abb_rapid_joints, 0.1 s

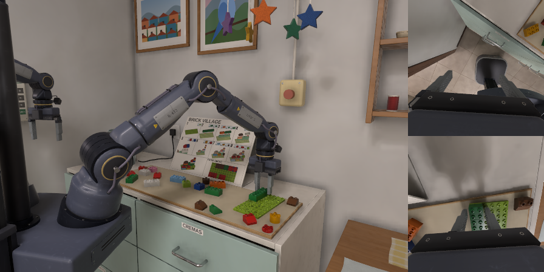R joints 35 43 -20 63 1 61 -19, 426 -618 37, 0 0 -100, -50 -87 0, 40. L joints -18 2 -15 111 -21 69 11, 358 259 213, 0 0 -100, 0 -100 0, 110. Torso joints 536. Base. Camera -544 -595 400, 96 21 -17, 21 -98 0
T_ROB_R: MoveAbsJ [35.5,42.9,-20.5,62.9,0.7,60.7,-19.3], vmax, fine, tool0;
T_ROB_R: g_MoveTo 40.4;
T_ROB_L: MoveAbsJ [-17.6,1.7,-14.7,111.3,-21.0,69.5,10.8], vmax, fine, tool0;
T_ROB_L: g_MoveTo 110.0;
Set_torso [536.5];
Set_base [0.0,0.0,0.0];

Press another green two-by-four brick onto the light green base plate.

T_ROB_R: MoveAbsJ [32.4,38.9,-22.2,65.5,0.7,62.5,-13.2], vmax, fine, tool0;
